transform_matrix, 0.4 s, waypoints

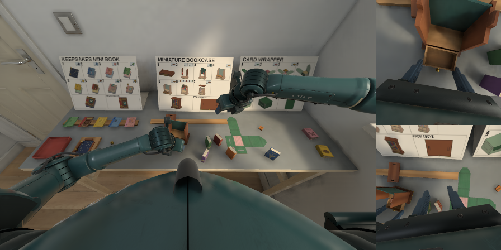R 508 -155 167, 44 12 -89, 27 -96 0, 44. L 405 65 37, 41 -8 -91, -22 -98 -1, 73. Base. Head 0 50. Camera 107 0 542, 65 0 -76, 0 -100 0
right matrix: 0.857 0.270 0.438 0.508 0.240 -0.963 0.125 -0.155 0.456 -0.002 -0.890 0.167; gripper: 0.044
left matrix: 0.884 -0.221 0.412 0.405 -0.205 -0.975 -0.082 0.065 0.420 -0.012 -0.908 0.037; gripper: 0.073
base: 0.000 0.000 0.000
head: 0.000 0.868

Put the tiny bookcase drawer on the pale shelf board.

left matrix: 0.884 -0.221 0.412 0.409 -0.205 -0.975 -0.083 0.063 0.420 -0.011 -0.907 0.034; gripper: 0.069
